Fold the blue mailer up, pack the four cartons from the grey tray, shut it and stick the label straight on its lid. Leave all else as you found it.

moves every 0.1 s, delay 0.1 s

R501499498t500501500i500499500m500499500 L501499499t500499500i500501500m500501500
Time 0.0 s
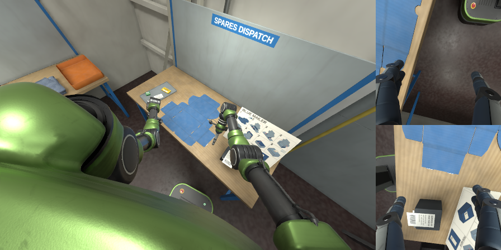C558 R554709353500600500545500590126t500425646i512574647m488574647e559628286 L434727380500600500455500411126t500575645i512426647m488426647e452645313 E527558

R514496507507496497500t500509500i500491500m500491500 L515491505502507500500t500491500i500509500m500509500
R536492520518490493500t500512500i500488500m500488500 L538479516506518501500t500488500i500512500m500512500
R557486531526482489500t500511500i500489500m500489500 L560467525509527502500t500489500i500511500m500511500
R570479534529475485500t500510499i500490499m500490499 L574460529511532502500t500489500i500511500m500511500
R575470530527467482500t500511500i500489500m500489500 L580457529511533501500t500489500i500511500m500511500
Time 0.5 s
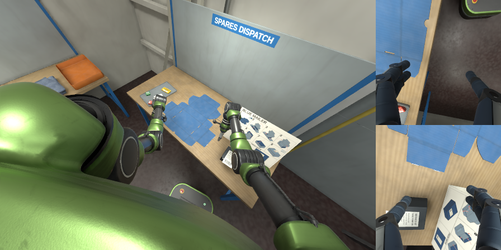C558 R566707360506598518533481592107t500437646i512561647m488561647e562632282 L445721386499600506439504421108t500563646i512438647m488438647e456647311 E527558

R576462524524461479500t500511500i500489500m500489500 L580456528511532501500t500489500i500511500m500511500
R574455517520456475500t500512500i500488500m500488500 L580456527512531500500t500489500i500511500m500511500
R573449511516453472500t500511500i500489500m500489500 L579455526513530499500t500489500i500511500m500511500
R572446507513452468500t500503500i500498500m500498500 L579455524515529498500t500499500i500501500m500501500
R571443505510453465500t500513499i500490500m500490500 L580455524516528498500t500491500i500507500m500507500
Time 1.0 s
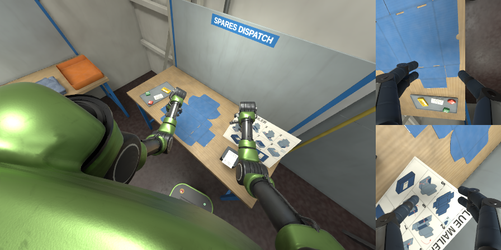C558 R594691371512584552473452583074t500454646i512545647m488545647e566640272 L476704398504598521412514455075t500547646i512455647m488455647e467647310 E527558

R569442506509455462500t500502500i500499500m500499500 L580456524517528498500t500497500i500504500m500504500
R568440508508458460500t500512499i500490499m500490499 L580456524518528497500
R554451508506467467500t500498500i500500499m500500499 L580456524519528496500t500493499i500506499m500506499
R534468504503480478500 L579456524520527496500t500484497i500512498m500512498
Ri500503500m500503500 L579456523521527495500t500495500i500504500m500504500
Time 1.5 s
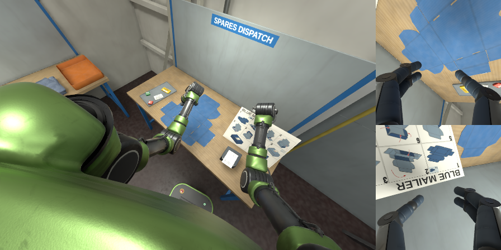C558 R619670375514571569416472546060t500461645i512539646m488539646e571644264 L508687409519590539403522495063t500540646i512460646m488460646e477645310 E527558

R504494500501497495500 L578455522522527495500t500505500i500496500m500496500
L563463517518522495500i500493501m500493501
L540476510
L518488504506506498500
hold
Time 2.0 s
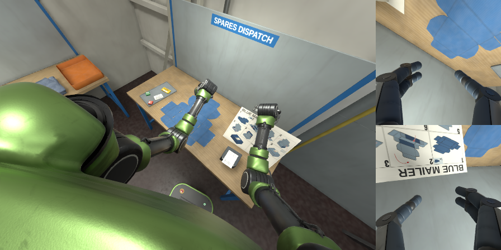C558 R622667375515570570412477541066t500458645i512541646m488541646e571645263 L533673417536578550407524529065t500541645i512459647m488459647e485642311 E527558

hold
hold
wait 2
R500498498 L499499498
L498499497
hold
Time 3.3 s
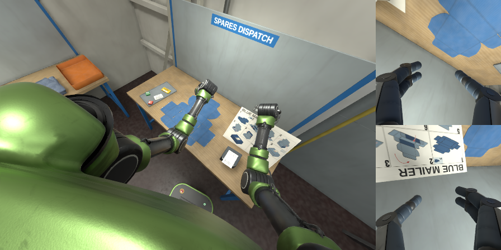C558 R622667375515570570412477541066t500458645i512541646m488541646e571645263 L534672417537577551408524530066t500542645i512459647m488459647e485643310 E527558

B498519493
B497527491
B495534490
B495541487
B494547485
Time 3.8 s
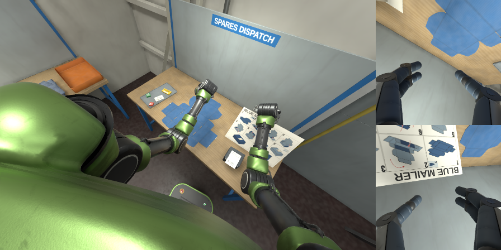C558 R621667375515570570412477541066t500458645i512541646m488541646e570645263 L533672417537577551408524530066t500542645i512459647m488459647e483643311 E527558

B494552483
B493557481
B493561480
B493565479
B493568478
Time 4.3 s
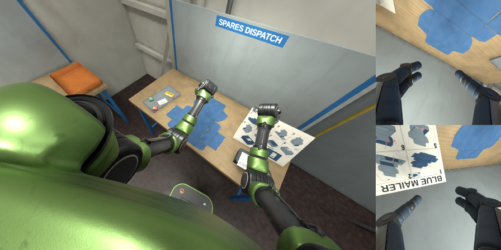C558 R621667375515570570412477541066t500458645i512541646m488541646e571645263 L533672417537577551408524530066t500542645i512459647m488459647e484643311 E527558

B493570477
B492571477
B492571477
B492570477
B492569478
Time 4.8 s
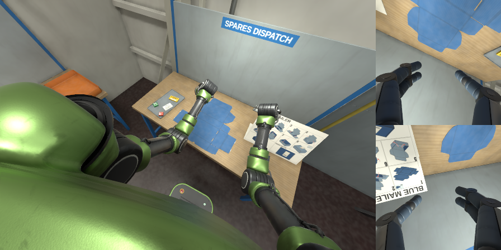C558 R622667375515570570412477541066t500458645i512541646m488541646e572645263 L534672417537577551408524530066t500542645i512459647m488459647e485643310 E527558

B492567479
B493563479
L500499499 B494559480
B494554482
B494549484
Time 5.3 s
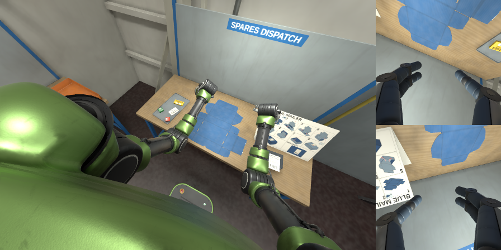C558 R622667375515570570412478542066t500458645i512541646m488541646e572645263 L534672417537577551408525530066t500542645i512459647m488459647e486643310 E527558

B495543486
B495537488
B496529491
B497522493
B499514495
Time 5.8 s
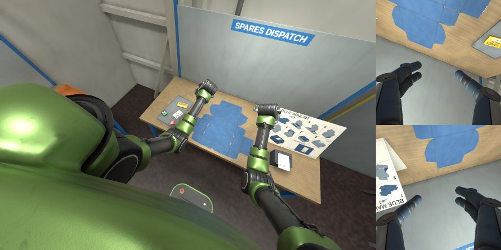C558 R622667375515570570412478542066t500458645i512541646m488541646e572645263 L534672417537577551408525530066t500542645i512459647m488459647e486643310 E527558

B499507498
hold
hold
hold
hold
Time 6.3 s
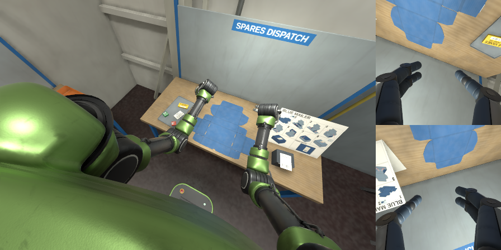C558 R622667375515570570412477542066t500458645i512541646m488541646e571645263 L534672417537577551408524530066t500542645i512459647m488459647e485643310 E527558

hold
hold
hold
hold
hold
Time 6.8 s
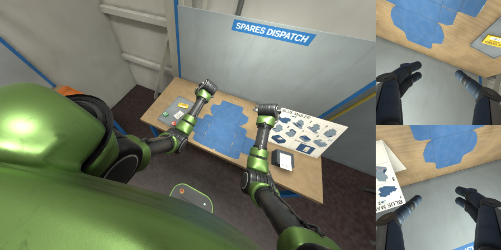C558 R622667375515570570412477541066t500458645i512541646m488541646e572645263 L534672417537577551408524530066t500542645i512459647m488459647e485643310 E527558

R500500498
R499503499e501502502 L499503499e501502502
R499508499e501507502 L499508499e501507502
R499514499e501514502 L499514499e501514502
R500520499e501520502 L500520499e501520502
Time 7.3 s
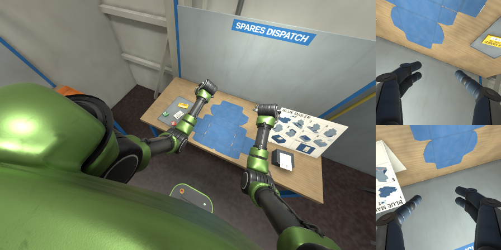C558 R622667375515570570412477541066t500458645i512541646m488541646e571645263 L534672417537577551408524530066t500542645i512459647m488459647e485643310 E527558

R500526499e501525502 L500526499e501524502
R500531499e501527501 L500531499e501527501
R500533499e500528501 L500534499e500528501
R499532499e500528501 L499532498e500528501
R499529499e501528501 L499529498e501528501
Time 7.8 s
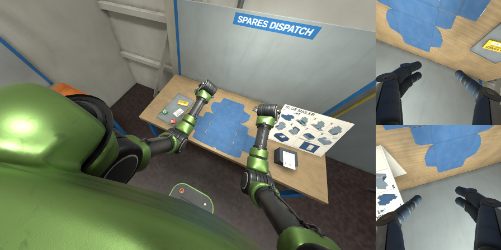C558 R622668375515570570412477541066t500458645i512541646m488541646e571645263 L534673417537577551408524530066t500542645i512459647m488459647e485643310 E527558

R499528498e501528502 L499527499e501528502
R499528498e501528502 L500528499e501528502
R500529499e501528502 L500529499e501528502
R500528499e501528502 L500528499e501528502
R500528499e501528502 L500528499e501528502
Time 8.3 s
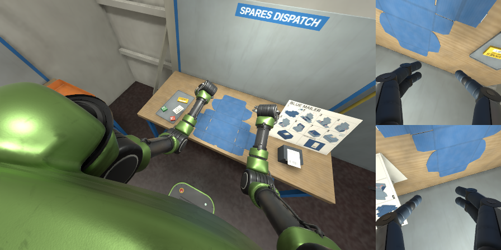C558 R622669375515570570412477541066t500458645i512541646m488541646e571645263 L534674417537577551408524530066t500542645i512459647m488459647e485643310 E527558

R500527499e501528502 L499527499e501528502
R499528499e501528502 L499527499e501528502
R499529499e501528502 L499528499e501528502
R499529499e501528502 L499529499e501528502
R500529499e501528502 L500529499e501528502
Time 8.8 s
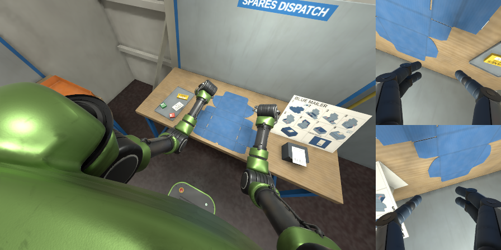C558 R622669375515570570412477541066t500458645i512541646m488541646e571645263 L534674417537577551408524530066t500542645i512459647m488459647e485643310 E527558

R500528499e501528502 L500528499e501528502
R500527499e501528502 L500527499e501528502
R500527499e501528502 L500527499e501528502
R500528499e501528502 L500528499e501528501
R499528499e501528501 L499528499e501528501
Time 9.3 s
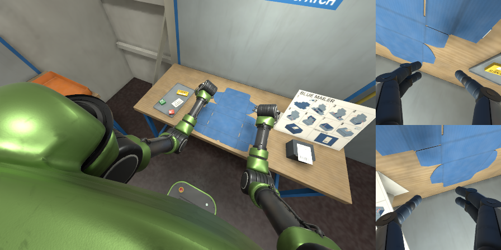C558 R622669375515570570412477541066t500458645i512541646m488541646e571645263 L534673417537577551408524530066t500542645i512459647m488459647e485643310 E527558

R499528499e501528501 L499528499e501528501
R499527499e501528502 L499527499e501528502
R500523499e501528502 L500523499e501527502
R500518499e501523503 L500518499e502523502
R500511499e501516502 L500511499e501516502
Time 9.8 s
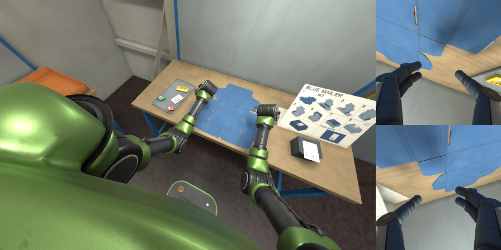C558 R622668375515570570412477541066t500458645i512541646m488541646e571645263 L534673417537577551408524530066t500542645i512459647m488459647e485643310 E527558

hold
hold
hold
hold
E494500
E473500
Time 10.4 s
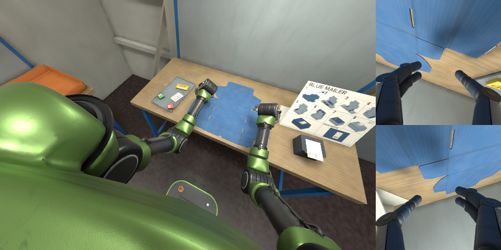C558 R622667375515570570412477541066t500458645i512541646m488541646e571645263 L534672417537577551408524530066t500542645i512459647m488459647e485643311 E527558

E442499
E414498
E404498
R500500499 L500500499 E418499
E448499
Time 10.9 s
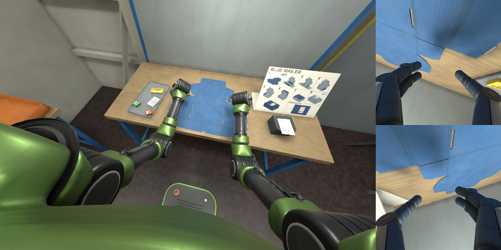C558 R576667403494570571404477515066t500458645i512541646m488541646e559645282 L479672418521577560403524502066t500542645i512459647m488459647e463643302 E510558

hold
hold
hold
hold
hold
hold
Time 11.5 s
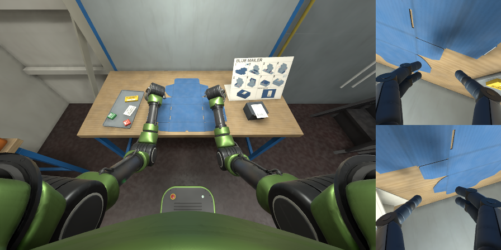C558 R543667414482570569403477497066t500458645i512541646m488541646e549645291 L446672411510577563404524485066t500542645i512459647m488459647e450643294 E500558

R501518504494500502500 L512509507501508499500
R502535508489499503500 L522518514502514499500
R503535508489499503500 L522519514502514498500
R502523505 L514512509501509499500
L506504502
hold
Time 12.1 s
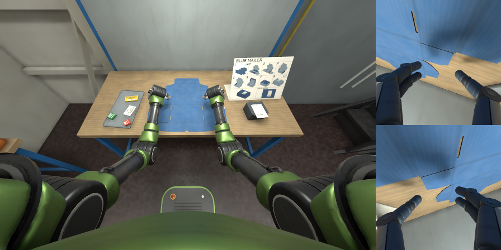C558 R544677416479576562403475499066t500458645i512541646m488541646e550642296 L452677415519576562403526497066t500542645i512459647m488459647e451642295 E500558

R500499498
hold
R500505498500501500500 L501506500501501500500
R499515496 L502516500501502500500
R498523495500502501500 L503523500
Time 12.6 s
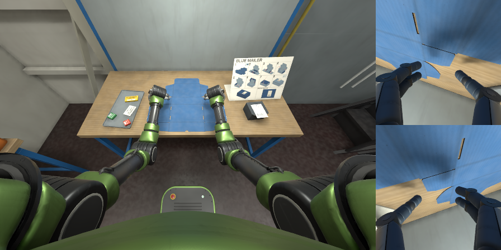C558 R544677416479576561403474499066t500458645i512541646m488541646e550642296 L452677415520576562403526499066t500542645i512459647m488459647e451642295 E500558

R498524496 L502524499
R499519497 L502518499
L501511499
R500505498
Lt500501501
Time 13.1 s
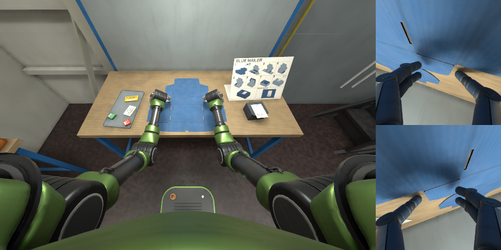C558 R543685416480576562404474500066t500458645i512541646m488541646e549643295 L453685416520576562403526500065t500542645i512459647m488459647e451643295 E500558

hold
hold
R498504497 L502503497
R497502492 L504502493
R498502477 L505502477
R500502460t500499500 L507503459t500501500
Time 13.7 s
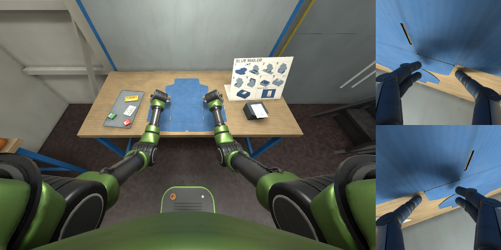C558 R543685416480576562403474500066t500458645i512541646m488541646e549643295 L453685416520575563403525501066t500542646i512459647m488459647e451643295 E500558

R502502446499500501500t500498500 L507503444
R503502439t500497501 L508503438
R503502438499499501500 L508503436
R504502439 L508503437
R504503439 L507503437499499499500
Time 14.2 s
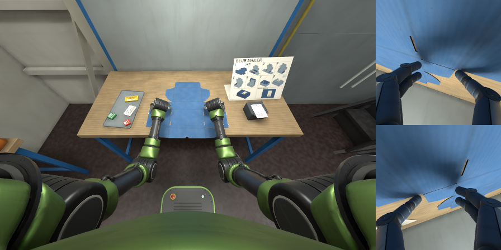C558 R544684397480576562403474500067t500457646i512541646m488541646e551652279 L456685397520575563403525501066t500542645i512459647m488459647e451652278 E500558

R503503442 L507503440
R502503456 L505503455
hold
Rt500499500
hold
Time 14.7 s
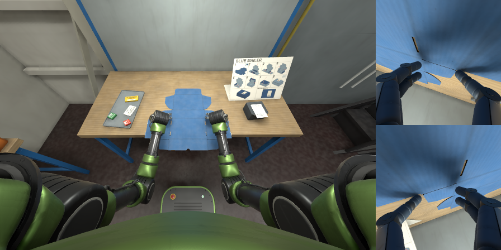C558 R545684379479576562403474499067t500458646i512541646m488541646e554657261 L458685378519575563403525500066t500542645i512459647m488459647e449657260 E500558

hold
R492490492497497505500 L492495507495503493500
R483479485494494511500t500499500 L484488516491506487500
R471474470490490518500 L479485520487510479500
R462475456487487523500 L480486517483513473500
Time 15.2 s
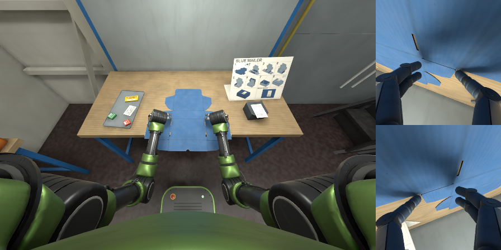C558 R543683376475576560404471498067t500457646i512541646m488541646e554657260 L457684379524577559404529501066t500542645i512459647m488459647e449657262 E500558

R457481443485485526500t500501499 L482489513481515469500t500499500
R455483436485483528500 L483491511480516467500
R454485434484483529500t500501500 L482492511480516467500
R454487435484482529500 L482494512480516467500
R455489439485483527500 L482496513480516468500
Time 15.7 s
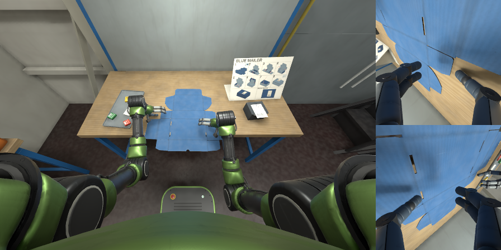C558 R527675355441571538421440490066t500458645i512541646m488541646e555658254 L451680384563570532424565506066t500542646i512459647m488459647e441650282 E500558

R456493443486485524500 L483497513481515469500
R454498448489488519500 L487497510486511476500t500501500
R451506453
R453514460496496507500 L497498500497503494500
R459521467
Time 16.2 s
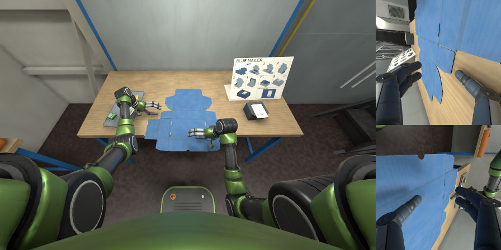C558 R508673333418555514444418490066t500458646i512541646m488541646e557659243 L446679388589545505455589499066t500542646i512459647m488459647e428634302 E500558

R472527477
R484530487500499501500
R494525494 L509500500
Rt500499500 L520501500
R500498500 L529501499
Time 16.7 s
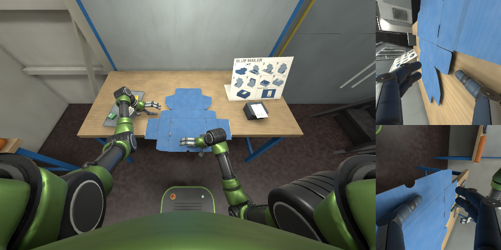C558 R497682324416553511446416490065t500459646i512541646m488541646e559659236 L445679388590544504456590499066t500542646i512459647m488459647e428634304 E500558

R501480502t500498500 L534501499
R501470515 L528501498
R501469532
R500477552 L508501499
R500486567
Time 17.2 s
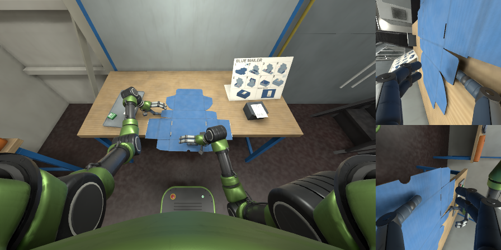C558 R497677328416553512446416490066t500458646i512541646m488541646e557659241 L456679388590544504456590499065t500541645i512459647m488459647e433636302 E500558

R500495572
R501503569
R502513553 Lt500503500
R502521533
R501521516
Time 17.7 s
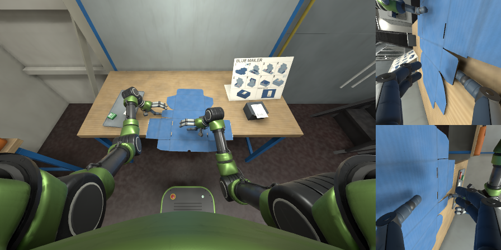C558 R497675354416552511447416490067t500458646i512541646m488541646e552656265 L456679388590544504456590499064t500540645i512459647m488459647e433636302 E500558

Lt500504500
hold
hold
hold
Rt500493500 Lt500504501
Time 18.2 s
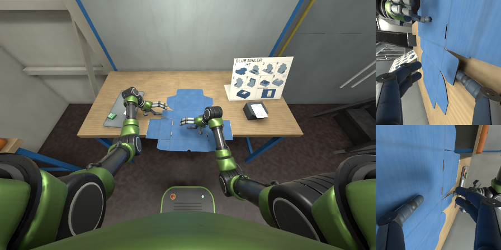C558 R497680358416553511446416490062t500463645i512541646m488541646e552655268 L456679388590544504456590500065t500541645i512459647m488459647e433636302 E500558

L503495499
Rt500491500 L511481499
R500502499t500490501 L522468498499500501500t500504500
L537461498499500503500
Rt500489501 L550466497499500506500t500499500
Rt500488500 L560481497500500509500t500497500
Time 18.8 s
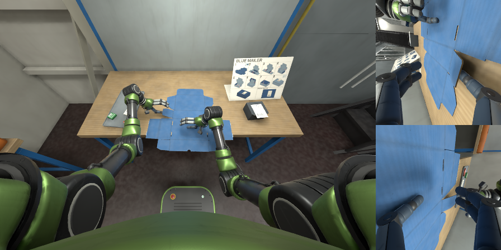C558 R497680358416553511446416490062t500462645i512541646m488541646e552655268 L462672388589545504455589499071t500547646i512459647m488459647e436637301 E500558

Rt500488500 L563497498500500510500t500496500
Rt500487500 L557514499500500509500t500496500
L547525499500500508500
Rt500486500 L535532499500500506500t500497499
Rt500485500 L525530499500500504500
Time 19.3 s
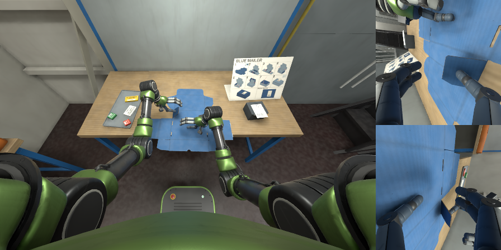C558 R496679358416553511446416490063t500461645i512541646m488541646e551655268 L483671388583556503444583498067t500543646i512459647m488459647e447638301 E500558

L515522499
Rt500484500
Rt500484500
Rt500484500 Lt500505501
Rt500484500 Lt500506502
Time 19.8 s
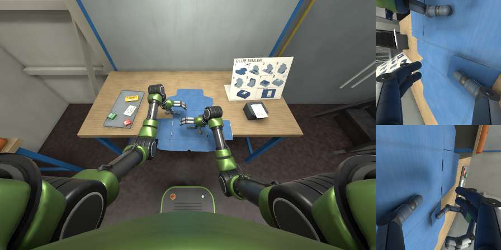C558 R497679359416553511446416489064t500460645i512541646m488541646e552655268 L490679388581559503441581498060t500536644i512459647m488459647e450639301 E500558

Rt500483500 L498497499t500508502
L486481499500500496500t500509502
L470466499500500494500t500510501
Rt500482499 L450461500500500490500t500507501
Rt500481499 L437466495501501488500t500504500
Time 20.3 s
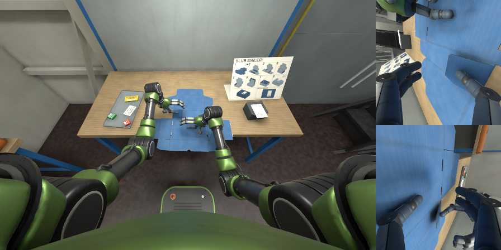C558 R496679358416552511447416490064t500460646i512541646m488541646e551655268 L484673388582556504444583498068t500545646i512459647m488459647e448639301 E500558

Rt500481499 L431479480505503485500t500498500
Rt500480499 L433489463508504484500t500496499
L441499444511505486500
L451505431512506488500
Rt500480498 L460510422512506492500t500499500
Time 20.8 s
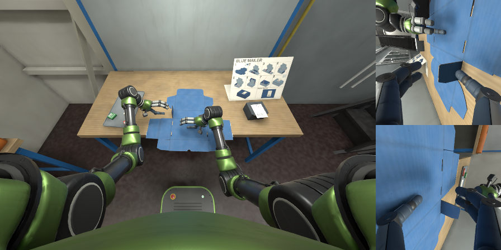C558 R497679358416553511446416490065t500460646i512541646m488541646e552655268 L460666376592540504460591508067t500543645i512459647m488459647e436643293 E500558

Rt500479498 L467513419511506494500
L471515417510506495500
L475518417510508497500
L481523417509509499500
L489529423507510501500
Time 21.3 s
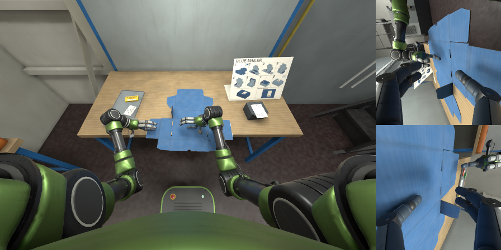C558 R496679359416552511447416489066t500459645i512541646m488541646e552655269 L447671345595532502468592525066t500542646i512459647m488459647e436655266 E500558

L500538437505511502500
Rt500479498 L512540456503510502500
L529530476502508504500
L539510489501505504500
L535484497500502504500
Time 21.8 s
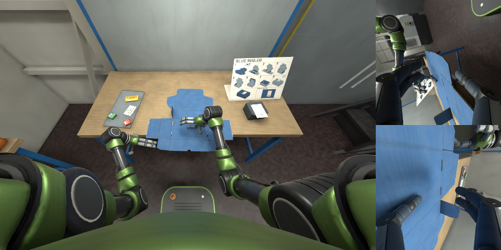C558 R496679359416552511447416489066t500458645i512541646m488541646e552655269 L450684324593535493469589534066t500542646i512459647m488459647e444659248 E500558

L529465500500499503500
Rt500479499 L532453502500497504500
Rt500478499 L544453502500496506500
L559465501501500510500
L567483500501503513500t500499500
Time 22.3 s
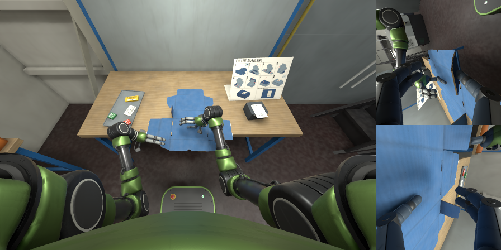C558 R496679359416552511447416489066t500458645i512541646m488541646e552655269 L464671325591542494462586534067t500543646i512459647m488459647e446659245 E500558

L566505499502504514500
L558522499502503513500t500499500
L545533499501501510500
L531534499501500507500
L518524500t500499500
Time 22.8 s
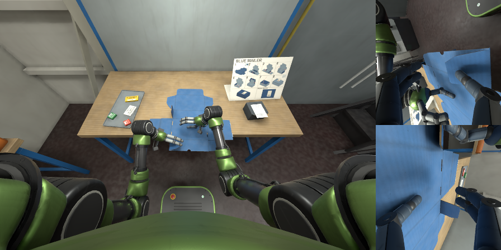C558 R496679359416552511447416489066t500458646i512541646m488541646e552655269 L486675325582557492449578537066t500542645i512459647m488459647e446659242 E500558

L508513500
Lt500501500
Rt500478498 Lt500503500
Lt500504501
L498497500t500505501
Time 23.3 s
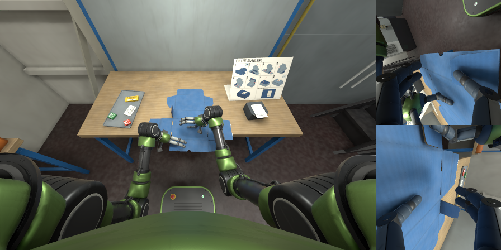C558 R496679359416552511447416489066t500458646i512541646m488541646e552655269 L489680325580559493447576537062t500538645i512459647m488459647e446659241 E500558

L489482500499500497500t500506501
L476468500499500494500t500506500
L461463500499499490500t500506500
L452467500500499487500
L449478499503502487500t500501500
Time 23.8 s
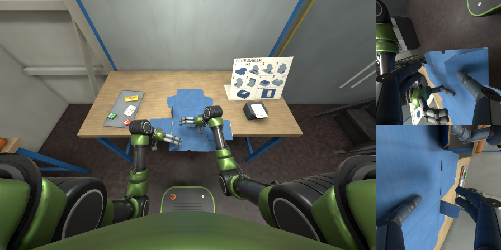C558 R496679359415552511447416489066t500458646i512541646m488541646e551655269 L481671325584554493452580536068t500544646i512459647m488459647e446659242 E500558

L454487498505505489500t500498500
L469494498505505493500t500497500
L484498499
hold
L499500500
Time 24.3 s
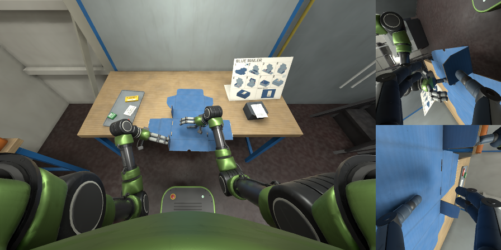C558 R496679359416552511447416489066t500458646i512541646m488541646e552655269 L468666324590544491464583542067t500543646i512459647m488459647e446659245 E500558

hold
hold
L476505500498493496500
L453511501495485493500
L434519503491477491500
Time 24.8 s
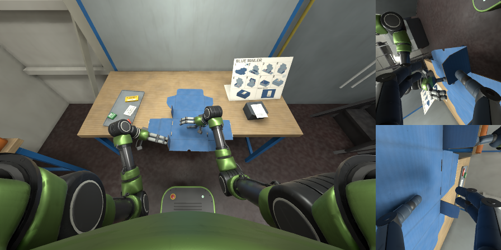C558 R496679359415552511447416489066t500458646i512541646m488541646e551655269 L464667324591542494464584540066t500542646i512459647m488459647e446659245 E500558

L429525505488473493500
L432532509484471496500
Rt500478497 L438537513482471498500
L455540519484477499500
L474539526487484500500
